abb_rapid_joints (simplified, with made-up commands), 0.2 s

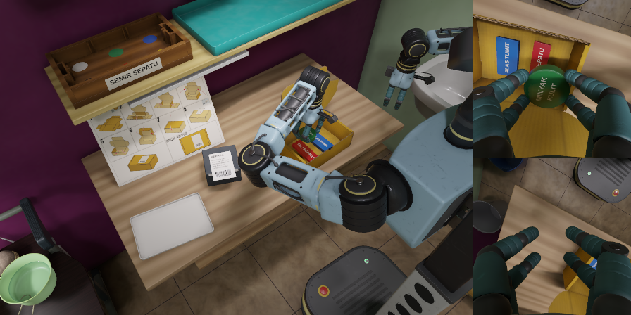R joints 120 72 -120 127 96 -84 -68, 381 -270 936, 0 0 -100, -50 87 0, 30, tips 19 -23 131, 19 23 131, -19 23 131, -19 -23 131. L joints 70 23 -71 99 73 -103 -3, 446 46 906, -1 0 -100, -29 96 1, 40, tips 18 22 131, 19 -35 131, -19 -37 131, -19 24 131. Torso joints 659. Base. Camera -137 624 1786, 56 -29 -78, -52 -85 -5
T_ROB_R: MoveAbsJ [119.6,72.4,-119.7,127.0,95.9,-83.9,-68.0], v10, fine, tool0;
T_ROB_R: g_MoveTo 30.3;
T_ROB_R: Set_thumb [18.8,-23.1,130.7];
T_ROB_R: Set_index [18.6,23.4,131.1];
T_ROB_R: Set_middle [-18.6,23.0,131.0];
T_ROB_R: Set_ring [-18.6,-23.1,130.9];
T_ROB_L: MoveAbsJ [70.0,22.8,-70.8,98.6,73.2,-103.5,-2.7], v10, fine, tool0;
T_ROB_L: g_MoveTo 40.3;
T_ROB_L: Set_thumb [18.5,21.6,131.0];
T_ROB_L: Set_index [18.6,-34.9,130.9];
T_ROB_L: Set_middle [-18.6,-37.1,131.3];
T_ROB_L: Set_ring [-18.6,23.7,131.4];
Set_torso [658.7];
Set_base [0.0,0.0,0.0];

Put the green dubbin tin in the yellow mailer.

T_ROB_R: MoveAbsJ [119.6,72.5,-119.7,127.0,95.9,-83.9,-68.1], v10, fine, tool0;
T_ROB_R: g_MoveTo 30.4;
T_ROB_R: Set_thumb [18.8,-23.0,130.7];
T_ROB_R: Set_index [18.6,23.3,130.8];
T_ROB_R: Set_middle [-18.6,22.9,131.1];
T_ROB_R: Set_ring [-18.6,-23.2,130.9];
T_ROB_L: MoveAbsJ [72.6,8.8,-73.6,83.5,71.0,-100.9,-11.5], v400, fine, tool0;
T_ROB_L: g_MoveTo 25.8;
T_ROB_L: Set_thumb [18.4,19.5,130.4];
T_ROB_L: Set_index [18.6,-30.1,130.5];
T_ROB_L: Set_middle [-18.6,-31.7,131.1];
T_ROB_L: Set_ring [-18.6,18.4,130.3];
Set_base [0.0,-0.1,0.0];
